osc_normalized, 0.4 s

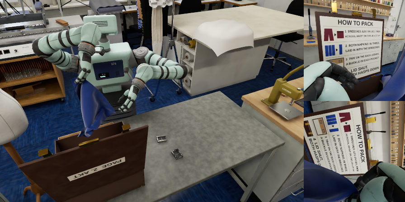R 546 -133 535, 7 -59 -81, 99 12 0, 0, tips 10 36 104, 18 38 104, 3 40 106. L 536 15 372, -1 -77 -64, -100 2 -1, 45, tips 13 -10 105, 18 -68 105, 3 -68 106. Base. Camera 1261 -24 935, -77 20 -61, 27 96 -2

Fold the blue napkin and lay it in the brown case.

[0.000, 0.000, 0.000, 0.000, 0.000, 0.000, 1.00, 0.000, 0.000, 0.000, 0.000, 0.000, 0.000, 0.000, 0.000, 0.000, -0.001, 0.068, 0.052, 0.000, 0.000, 0.000, -0.12, 0.000, 0.000, 0.000, 0.000, 0.000, 0.000, 0.000, 0.000, 0.000, 0.000, 0.000, 0.000]
